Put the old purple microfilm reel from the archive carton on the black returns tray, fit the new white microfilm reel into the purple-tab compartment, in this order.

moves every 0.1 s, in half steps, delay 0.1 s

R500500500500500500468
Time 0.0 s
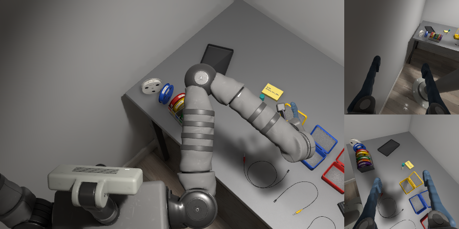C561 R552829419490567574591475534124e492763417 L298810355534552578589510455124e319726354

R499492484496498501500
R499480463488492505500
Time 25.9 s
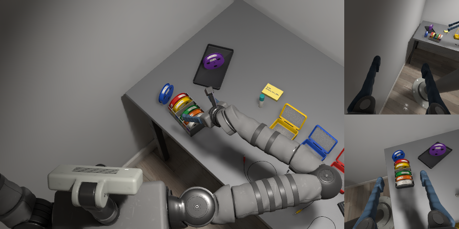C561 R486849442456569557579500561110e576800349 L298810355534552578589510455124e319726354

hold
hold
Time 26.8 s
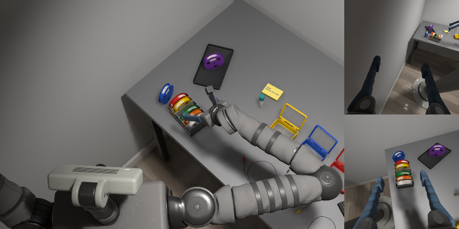C561 R486848441456569557579500561110e576800348 L298810355534552578589510455124e319726354

done
